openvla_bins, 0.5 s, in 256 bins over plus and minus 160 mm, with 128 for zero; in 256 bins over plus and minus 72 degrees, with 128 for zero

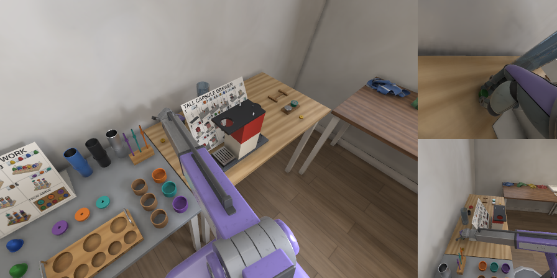R -195 -68 1228, 0 66 75, 30 -72 63, 11, tips 17 35 121, 26 63 123, 6 59 122, -8 29 69, -17 30 60. Base. Camera 894, 0 -66 -75

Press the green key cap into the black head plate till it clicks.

128 130 131 128 128 128 35 127 104 139 131 145 133 125 138 134 128 129 131 128 129 130 128 128 128
